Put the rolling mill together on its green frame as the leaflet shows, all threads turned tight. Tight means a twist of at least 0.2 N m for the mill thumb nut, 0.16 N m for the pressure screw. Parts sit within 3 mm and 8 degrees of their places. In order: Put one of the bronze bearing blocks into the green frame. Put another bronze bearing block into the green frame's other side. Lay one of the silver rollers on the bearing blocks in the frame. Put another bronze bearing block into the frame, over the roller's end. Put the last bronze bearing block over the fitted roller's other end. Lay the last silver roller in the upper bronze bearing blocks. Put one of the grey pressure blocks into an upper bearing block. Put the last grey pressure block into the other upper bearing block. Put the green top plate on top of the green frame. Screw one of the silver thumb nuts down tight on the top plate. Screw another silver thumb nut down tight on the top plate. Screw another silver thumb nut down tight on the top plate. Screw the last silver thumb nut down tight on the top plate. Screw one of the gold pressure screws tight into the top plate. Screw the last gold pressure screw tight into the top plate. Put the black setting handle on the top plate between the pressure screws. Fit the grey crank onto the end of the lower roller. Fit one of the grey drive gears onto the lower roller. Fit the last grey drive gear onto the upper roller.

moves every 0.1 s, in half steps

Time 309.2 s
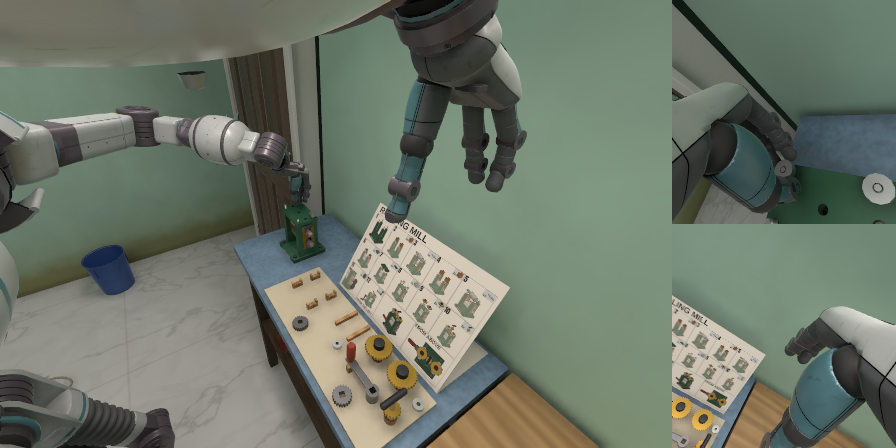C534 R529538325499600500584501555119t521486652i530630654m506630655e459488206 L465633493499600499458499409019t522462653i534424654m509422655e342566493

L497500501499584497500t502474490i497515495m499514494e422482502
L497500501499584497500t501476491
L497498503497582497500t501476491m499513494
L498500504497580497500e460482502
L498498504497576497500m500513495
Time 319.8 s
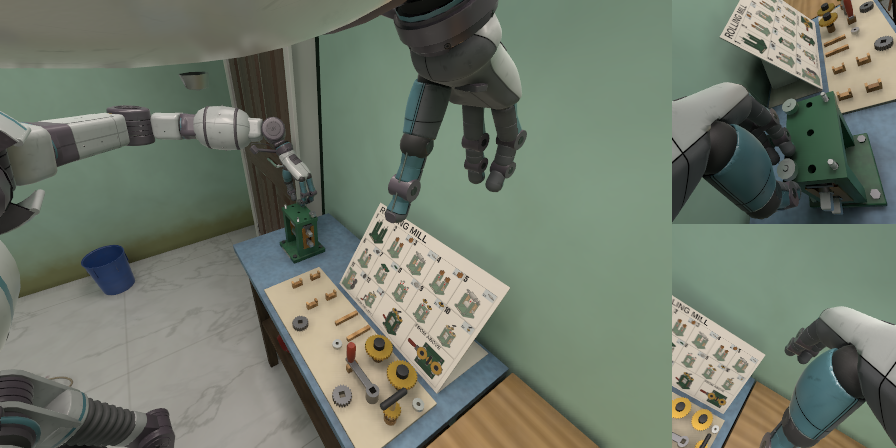C534 R529538325499600500584501555119t521486652i530630654m506630655e459488206 L465632494501600499420501560032t521468653i534416655m509416654e337566493

L505454485500504500500
L516454450500512500500e513480501
L524476412500520500500e529488500
L529494390500528500500e542498499
L531498387500532500500
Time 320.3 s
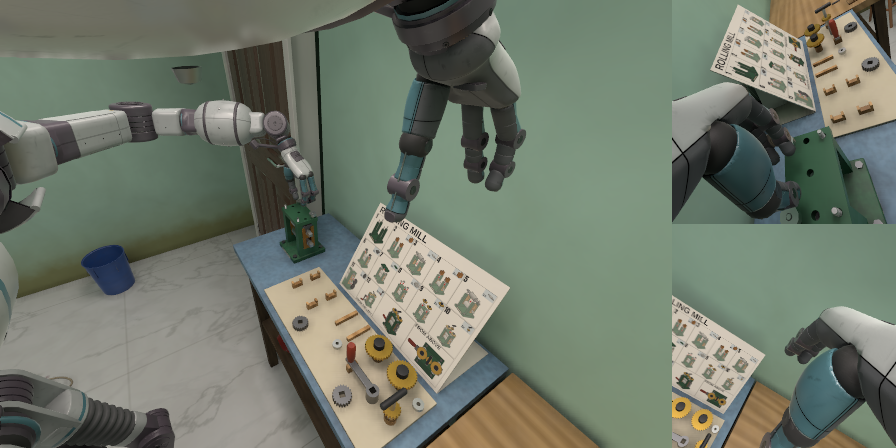C534 R529538325500600499584501555119t521486652i530630654m506630655e458488206 L469624479501600500428501569032t521468653i534416655m509416654e341563493

L531502387499534502500
L532498389499534502500
L530498389499536502500e568506489
L529500386500536500500e572504486
L532500385500536500500e575506483
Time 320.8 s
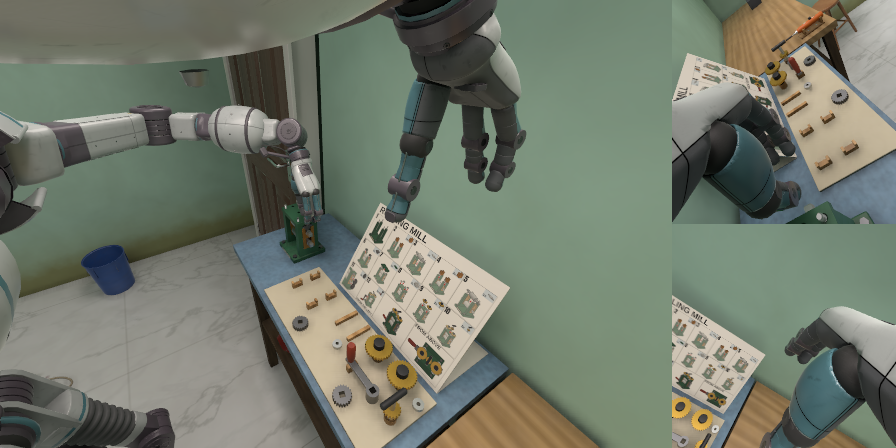C534 R529538325500600499584501555119t521486652i530630654m506630655e459488206 L476624451500600500452500587032t521468653i534416655m509416654e357565491

L531504387500536500500e579512480
L531510387497534501500e583514476
L530512389497532501500e583514471
L530518389500532500500e585516468
L529528390500530500500e584520463
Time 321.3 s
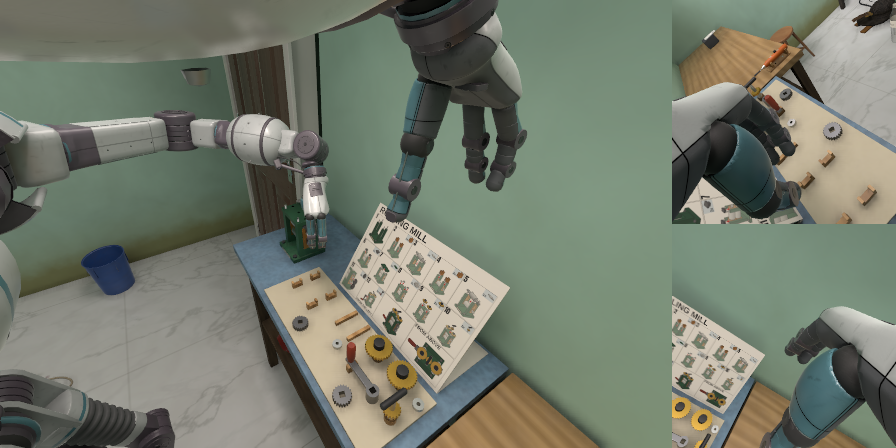C534 R529538325500600499584501555119t521486652i530630654m506630655e459488206 L484627423500600500479500598032t521468653i534416655m509416654e378568485

L528536392500528500500e582524458
L529538395500526500500e580526454
L527546396500526500500e579530450
L526554398498524499500e576534447
L527552400498524499500e574532443
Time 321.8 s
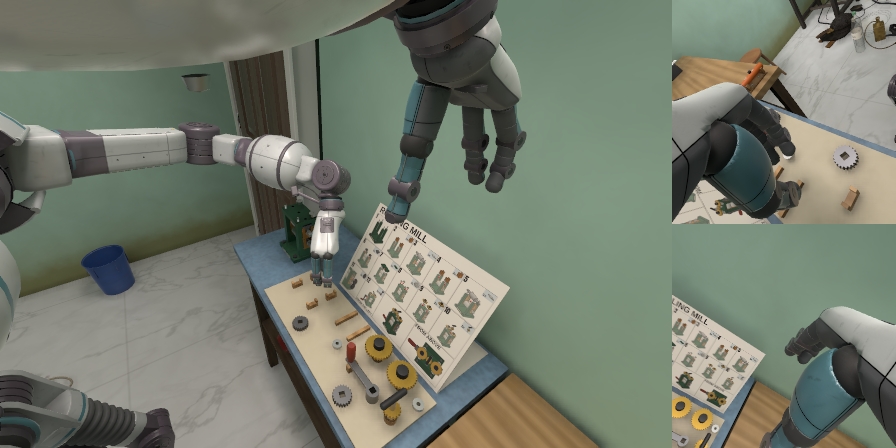C534 R529539325499600499584501555119t521486652i530630654m506630655e459488206 L491638397499600500502500600032t521468653i534416655m509416654e398575473

L527552400500524500500e573532439
L525550406500522500500e570530437
L523544414500520500500e560526439
L519534434501514498500
L510526452501510498500
